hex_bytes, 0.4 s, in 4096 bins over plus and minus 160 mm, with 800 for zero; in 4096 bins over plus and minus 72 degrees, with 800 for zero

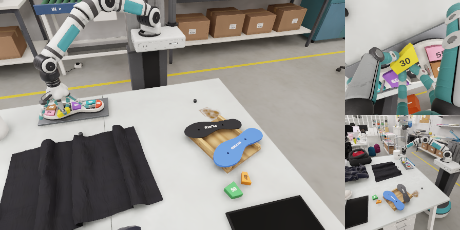R -535 696 829, 0 100 0, -42 0 91, 30, tips 0 -24 147, 104 -34 137, 13 18 146, -13 18 147, -107 -35 134. Base. Camera 765, 1 66 75, 100 -2 0

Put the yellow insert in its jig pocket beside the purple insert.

7D57FB860800800800E8780080080080080080080080080080B7EF7FB800800800800800800
